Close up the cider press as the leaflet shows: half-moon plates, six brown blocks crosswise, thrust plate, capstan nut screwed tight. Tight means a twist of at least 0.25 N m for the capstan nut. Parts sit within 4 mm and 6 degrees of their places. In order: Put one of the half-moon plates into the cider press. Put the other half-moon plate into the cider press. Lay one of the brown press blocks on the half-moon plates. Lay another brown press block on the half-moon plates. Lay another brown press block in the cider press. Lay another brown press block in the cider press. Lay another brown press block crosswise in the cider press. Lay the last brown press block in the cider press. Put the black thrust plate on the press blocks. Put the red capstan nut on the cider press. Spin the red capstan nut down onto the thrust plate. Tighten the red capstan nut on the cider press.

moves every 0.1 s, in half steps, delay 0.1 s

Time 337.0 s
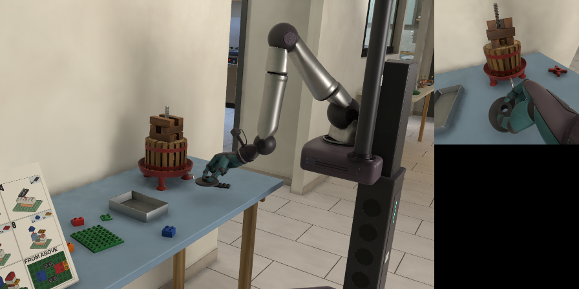C515 R498631623439573470456500590017t516524624i516568625m507545563r490543556l478542551e556509622

R481370523498504500500
R481368523498504502500
R479368523498506502500
R479368523500506500500
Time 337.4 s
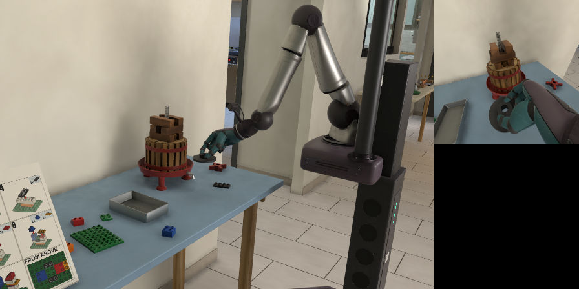C515 R495610627438573471458501591017t516524624i516568625m507545563r490543556l478542551e575494627

R477368523500506500500
R473368527498506500500
R470372533t504520494i502481494
R462380540498506500500
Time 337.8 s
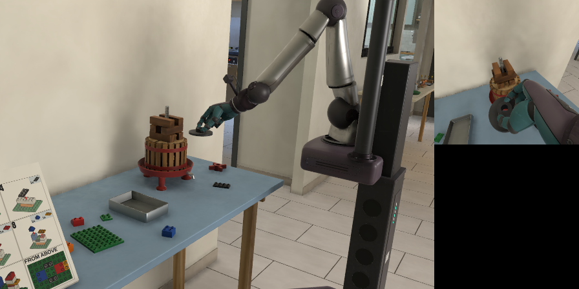C515 R491590630437573473461501592017t516524624i516568625m507545563r490543556l478542551e594487631

R451390552
R439410563500506502500
R424442578500506502500
R416472588t501520495
